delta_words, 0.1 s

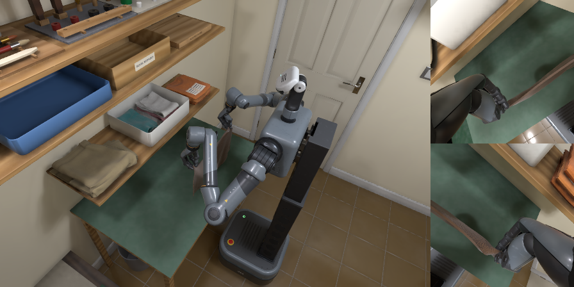R 147 1070 1209, 40 89 -22, -77 46 44, 0, tips 17 32 123, 24 49 125, 6 48 125, -13 48 121. L -29 1048 888, 40 89 -24, 77 -46 -44, 0, tips 13 -48 120, 24 -48 123, 6 -60 125, -13 -50 121. Base. Camera 1365, 5 71 70, 100 -7 0

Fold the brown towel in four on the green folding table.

R left 2 down 9 tipaway 1 tipleft 1 close 1t505532486i498480490m500489494r500500500 L left 2 down 8 away 1 tipaway 1 tipleft 1t507479489i498515492m500510495r500500500 B500500500
